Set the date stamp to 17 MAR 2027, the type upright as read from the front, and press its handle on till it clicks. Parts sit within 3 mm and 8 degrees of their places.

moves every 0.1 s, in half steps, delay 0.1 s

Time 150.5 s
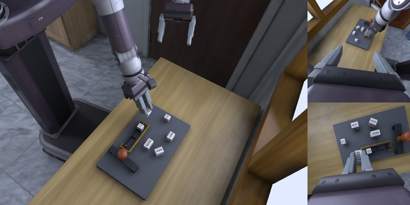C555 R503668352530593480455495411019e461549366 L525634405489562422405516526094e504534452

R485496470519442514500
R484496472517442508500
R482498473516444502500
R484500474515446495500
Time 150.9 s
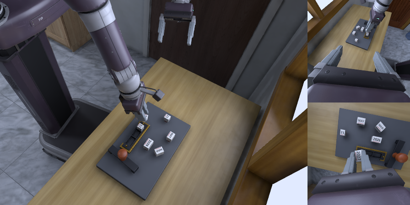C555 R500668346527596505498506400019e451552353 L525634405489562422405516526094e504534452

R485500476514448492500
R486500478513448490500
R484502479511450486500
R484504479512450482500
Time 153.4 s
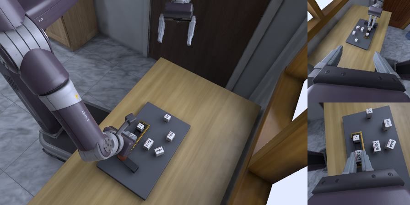C555 R491678332532580551584500447019e440578331 L525634405489562422405516526094e504534452

R498508501e510500493
R498508501
R498508501
R498508501
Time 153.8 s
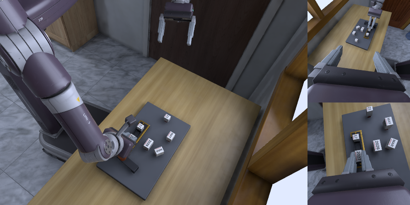C555 R491680332532580551584500447019e441579330 L525634405489562422405516526094e504534452

R498508501
R498506501
R498498501
hold
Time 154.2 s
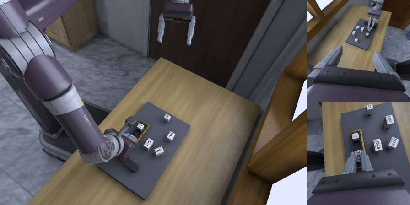C555 R491681332532580551584500446019e441580330 L525634405490562422405516526094e504534452

hold
hold
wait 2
R498498501500500500512
hold
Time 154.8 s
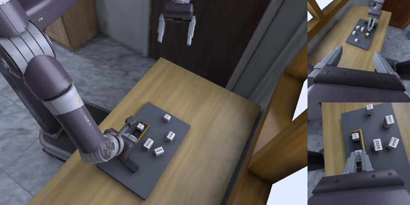C555 R491681332532580550584500446032e441580330 L525634405489562422405516526094e504534452

hold
R498494501
R498488501
R502476499500502500500
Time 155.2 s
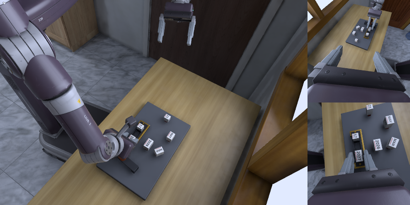C555 R491680332532580550584500446031e441579330 L525634405489562422405516526094e504534452

R505466498502504499500
R517466495502510499500
R529472492502520499500
R542480486503528497500
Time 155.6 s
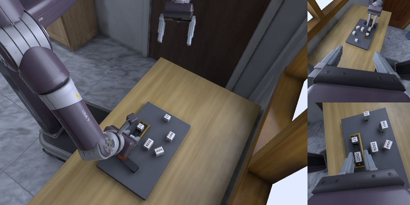C555 R495674331537579548579500439031e441573331 L525634405489562422405516526094e504534452

R549490483503532497515
R554494483503534497500
R556496482503536497500
R551498482503536497500
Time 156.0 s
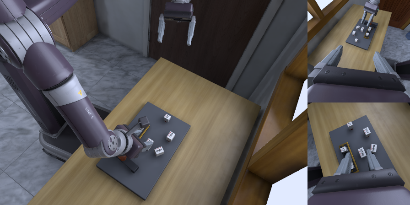C555 R506672327549577541564500423046e443574332 L525634405489562422405516526094e504534452

R549498483500534496500
R542498486500528496500
R530496489500522496500
R516498493499514498500
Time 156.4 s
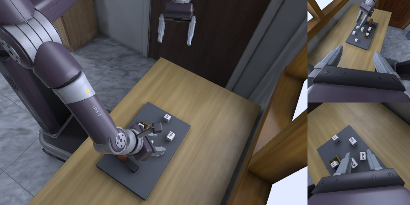C555 R516672324559576529545500411046e445576334 L525634405489562422405516526094e504534452

R507498497499506498500
hold
hold
hold
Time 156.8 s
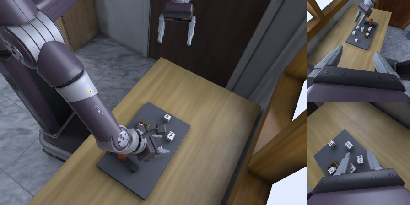C555 R518672323561575526540499409046e445577334 L525634405489562422405516526094e504534452

hold
hold
R498498501500500500485
hold
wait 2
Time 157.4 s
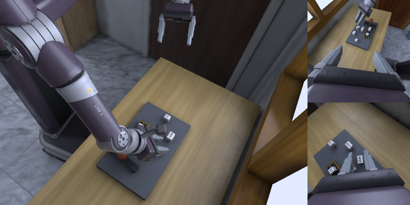C555 R518672323561575526540500409031e445577334 L525634405489562422405516526094e504534452

R498500501
R498504501
R498512501
R498520501
R498524501
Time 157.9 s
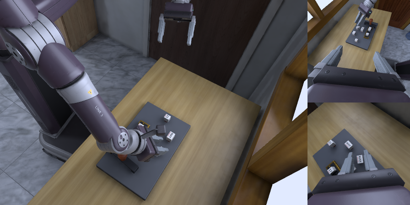C555 R518674323560575527541500409031e445579334 L525634405489562422405516526094e504534452

R498526501e508520494
R498522501e508518494 Le499502498
R498514501e504516498 Le502502499
R498506501
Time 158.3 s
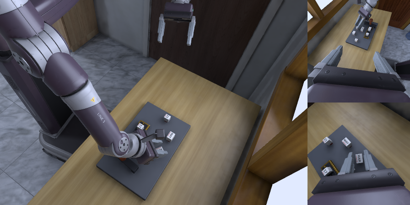C555 R518680323561575527541500409031e446584333 L525634405490562422405516526094e504534452

R498504501
hold
hold
R498496501500500500469
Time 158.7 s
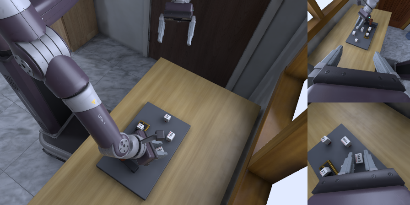C555 R518681323561575526541500409031e446584334 L525634405489562422405516526094e504534452

hold
hold
hold
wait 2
R498486501
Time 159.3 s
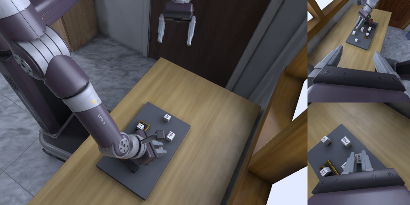C555 R518681323560575527541500409019e447584334 L525634405489562422405516526094e504534452

R496470502
R493458505500496500500
R491452508500492500500
R481460517500484500500
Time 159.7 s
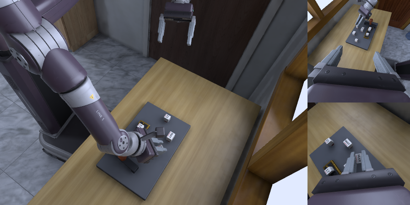C555 R517674324560575527542499409019e446576334 L525634405489562422405516526094e504534452

R470472526502476499500
R462486532503470501500
R455496537501464502500
R452500541500462500500
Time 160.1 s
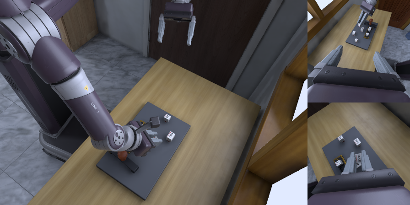C555 R511669330554575538558500419019e444572333 L525634405489562422405516526094e504534452

R453500542500462500500
R452504541500464500500
R457510536502468499500
R467518525502474499500
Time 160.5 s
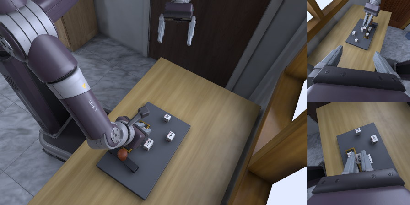C555 R501671338542575551578499438019e444571333 L525634405489562422405516526094e504534452

R479524516500482500500
R489522509
R493520505500498500500
R496512502
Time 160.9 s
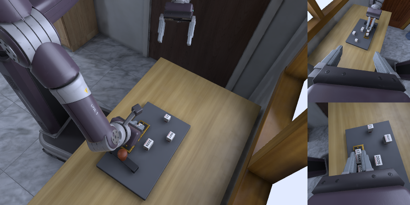C555 R497676341536575556585499447019e444576333 L525634405489562422405516526094e504534452

hold
R498500501498500501500
hold
hold
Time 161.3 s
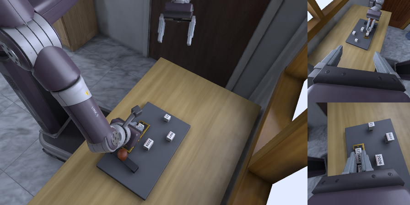C555 R497677341535575555585499447019e444577333 L525634405489562422405516526094e504534452

hold
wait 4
R498502501
R498506501
R498508501
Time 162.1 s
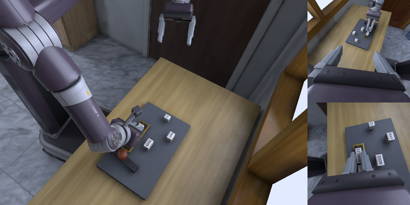C555 R497678342535575555585500447019e444577333 L525634405489562422405516526094e504534452

R498508501
R498508501
R498510501
R498508501
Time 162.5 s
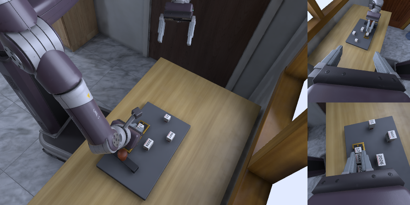C555 R497680342535575555585499447019e445580333 L525634405489562422405516526094e504534452

R498504501
hold
R498498501
hold
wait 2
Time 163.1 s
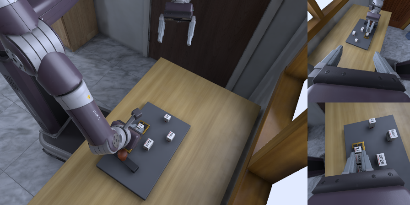C555 R497681342535576555585499447019e445580333 L525634405489562422405516526094e504534452

hold
hold
R498498501500500500512
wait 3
R497496499
R497488499
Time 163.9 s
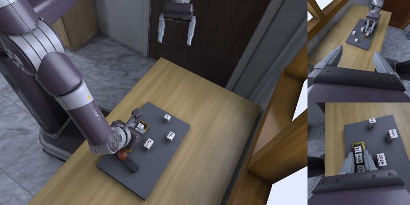C555 R497681342535576555585500447031e445580333 L525634405489562422405516526094e504534452

R497478497
R493466490502504499500
R486460473504508498500
R477460451504514498500
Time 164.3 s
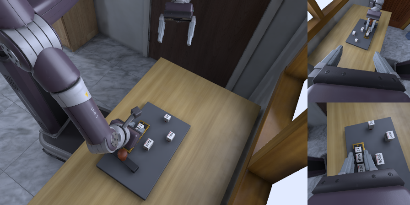C555 R495674338538575555583499444031e443574331 L525634405489562422405516526094e504534452

R469466433503520497533
R464474422505522496500
R464480422505522496500
R472486436504518498500
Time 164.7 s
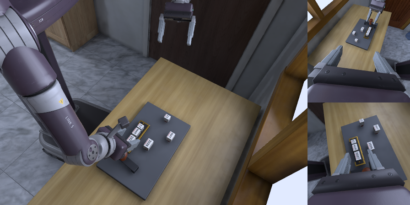C555 R489669324547572551574499433064e434570323 L525634405489562422405516526094e504534452

R481488456502512499500
R490494476502508499500
R494496492
hold
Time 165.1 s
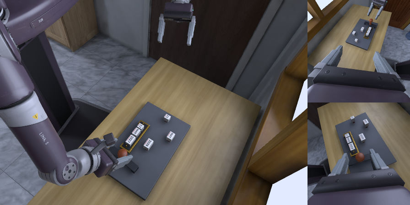C555 R485667315552571548568500427064e431570320 L525634405489562422405516526094e504534452

hold
hold
hold
hold
R499498503
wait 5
R502508504
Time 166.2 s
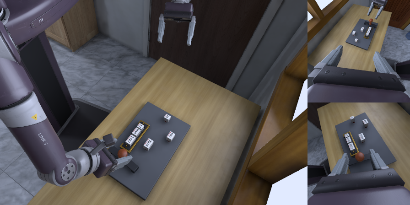C555 R485667315552571548568500427064e431570320 L525634405489562422405516526094e504534452

R503520507500500500482
R507530510
R508536509497500499500
R506532508
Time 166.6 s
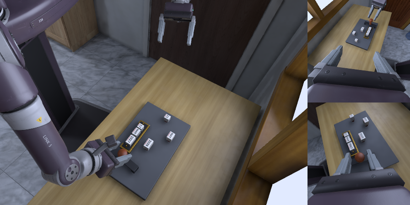C555 R486672317552571548568500427046e433576321 L525634405490562422405516526094e504534452

R502524505
R502512504
hold
R498498501
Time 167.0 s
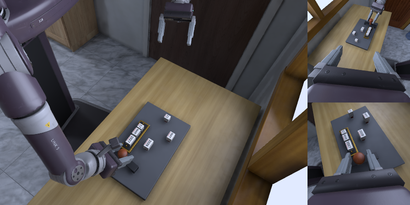C555 R488677318552571548568499427046e433579321 L525634405489562422405516526094e504534452

R498498501500500500460
R498498501500500500460
R498498501500500500465
hold
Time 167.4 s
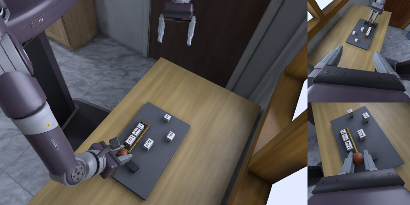C555 R487677318552571548568499427030e433579321 L525634405489562422405516526094e504534452

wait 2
R499492503
R499484503
R498472501
R499462503500502504500
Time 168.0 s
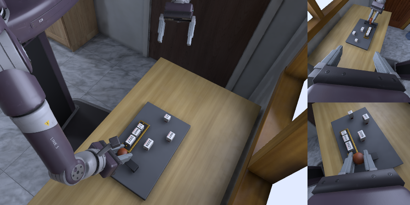C555 R487673318552571547568500426030e433576321 L525634404489562422405516526094e504534452

R502458504499506512500
R503462507498510516500
R507472510495516524500
R508484514494522531500
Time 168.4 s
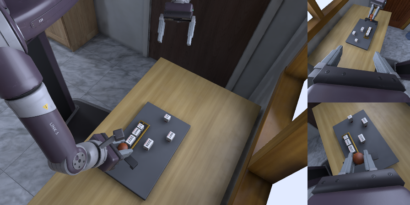C555 R489667319546578542561506421030e436564324 L525634405489562422405516526094e504534452

R508494514491528534500
R508498514487530534500
R509500516484532529500
R509500516483534525500
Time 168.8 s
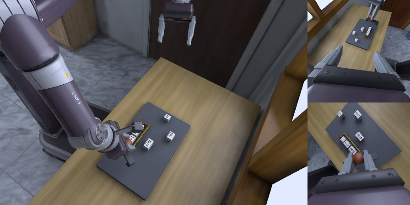C555 R491667323531592522536510407030e443555331 L525634405489562422405516526094e504534452

R508500514480534520500
R506500515479536516500
R507498516477540508500
R508498518475542502500
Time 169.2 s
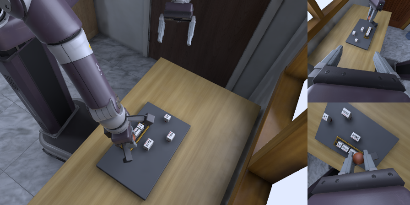C555 R494667326526597498506496400030e450549340 L525634405489562422405516526094e504534452

R506498519473546494500
R507496521475546487500
R505494522478546479500e491514560 Le503502501
R504496520481544471500e481522556 Le504502498
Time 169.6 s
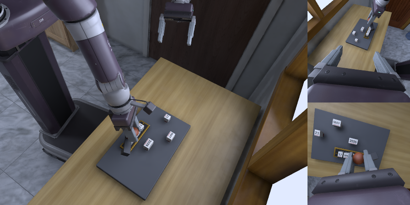C555 R495666330530592474474481405030e452549353 L525634405489562422405516526094e504534452

R504496518487538466500
R504496518493534464500
R503496516495530463500e485526531
R502500514500526465500e501520522
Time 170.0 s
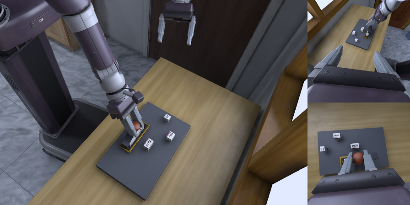C555 R497666334544579458445486417030e447555363 L525634405489562422405516526094e504534452

R500506511502518471500e506522513
R500510509503512477500e505524511 Le502502499
R498510505503508486500e509518505
R498508501501504493500
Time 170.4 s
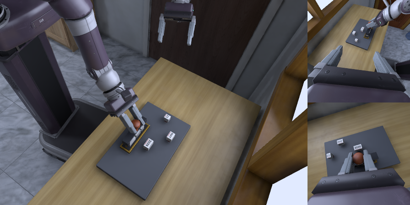C555 R497668336552572454435498424030e448560365 L525634405489562422405516526094e504534452

R498506501
hold
Re507500501
R497498499500502500500
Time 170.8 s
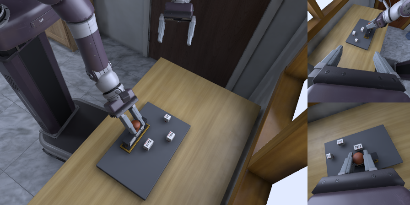C555 R497669336553571454435499424030e449561365 L525634405489562422405516526094e505534452

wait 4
R497498499
hold
R497498499
hold
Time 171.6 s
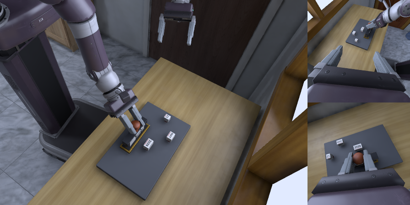C555 R497669336552571453434499425030e449561365 L525634405489562422405516526094e505534452

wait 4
R497500499
R496504500501498497500
R496506500
R497508499499500498500
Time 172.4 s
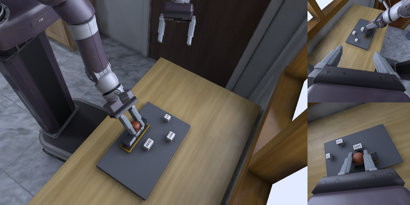C555 R497670336554571454435500424030e449562365 L525634405489562422405516526094e505534452

R497508499
R498506501
R498506501
R496506500
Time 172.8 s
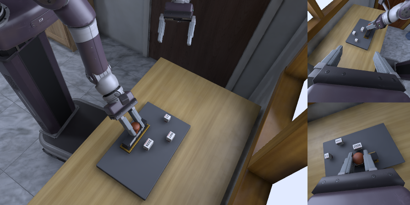C555 R497672336553571454435500424030e449564365 L525634405489562422405516526094e505534452

R497506499
R497506499
R498504501
hold
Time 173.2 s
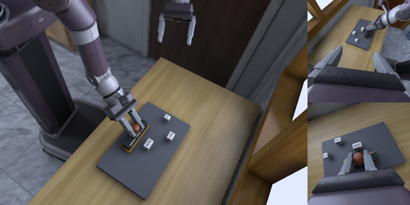C555 R497673336554570454435500424030e449565365 L525634405489562422405516526094e505534452

R497498499
R497498499
hold
hold
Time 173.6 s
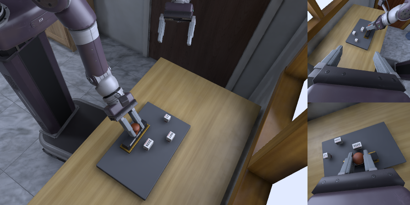C555 R497673336554571454435500424030e449565365 L525634405489562422405516526094e505534452

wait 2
R498502501
R498504501
R496506500
R496510500
R497512499
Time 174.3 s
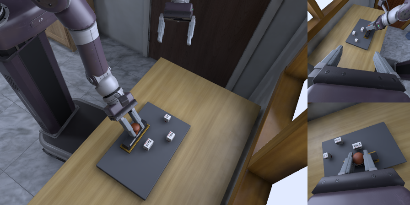C555 R497673336554570453435500424030e449566365 L524634405489562422405516526094e505534452

R497514499
hold
hold
R496506500
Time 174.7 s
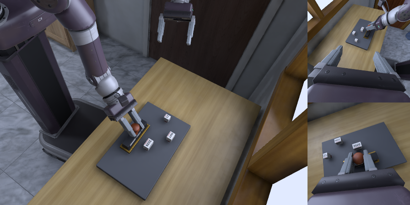C555 R497673336554570453435500424030e449566365 L524634405489562422405516526094e505534452

R496502500501500502520
R497500499
hold
hold
